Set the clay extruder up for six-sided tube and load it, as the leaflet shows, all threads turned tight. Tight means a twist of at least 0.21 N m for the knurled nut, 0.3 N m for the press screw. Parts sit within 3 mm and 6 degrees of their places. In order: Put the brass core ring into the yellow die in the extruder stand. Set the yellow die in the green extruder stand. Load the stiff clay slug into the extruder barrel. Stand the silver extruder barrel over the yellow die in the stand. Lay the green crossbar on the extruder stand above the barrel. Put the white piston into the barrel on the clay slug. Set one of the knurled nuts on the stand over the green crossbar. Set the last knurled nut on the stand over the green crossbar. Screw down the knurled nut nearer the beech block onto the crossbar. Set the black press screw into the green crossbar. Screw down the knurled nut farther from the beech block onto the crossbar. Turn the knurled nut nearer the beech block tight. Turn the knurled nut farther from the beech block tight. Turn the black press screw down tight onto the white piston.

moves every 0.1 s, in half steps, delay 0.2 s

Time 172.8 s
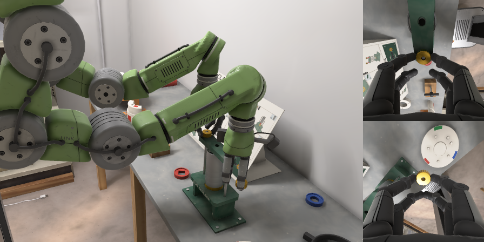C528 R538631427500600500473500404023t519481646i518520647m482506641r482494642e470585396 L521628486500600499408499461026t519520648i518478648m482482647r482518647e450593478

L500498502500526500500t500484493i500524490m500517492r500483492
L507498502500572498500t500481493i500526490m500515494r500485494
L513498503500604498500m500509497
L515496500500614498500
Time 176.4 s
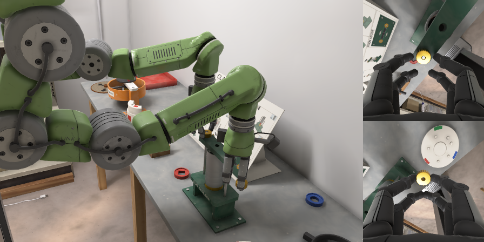C528 R538632427500600500473500404023t519481646i518520647m482506641r482494642e470585396 L519628484500600499449499414038t519526646i518473647m482479645r482520645e443572477

L496498485500398500500
L497498482500388500500m500499500
L502498483500386502500
L504498484500386502500
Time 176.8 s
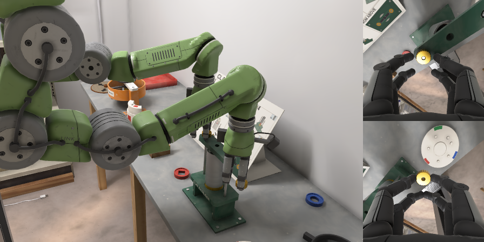C528 R538632427500600500473500404023t519481646i518520647m482506641r482494642e470585396 L519628482500600499493499400037t518526646i518473646m482475647r482525647e442575476

L509498485500386500500
L511500487500386500500
L512498491500384502500
L513498495500384502500
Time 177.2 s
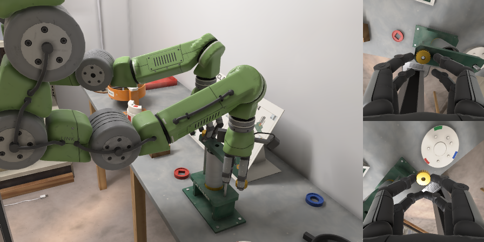C528 R538632427500600500473500404023t519481646i518520647m482506641r482494642e470585396 L520628479500600499571499430037t518526646i518474646m482474647r482526647e444579475

L515498500500386500500
L516498504500386500500
L514498507500386500500
L511500510500386502500
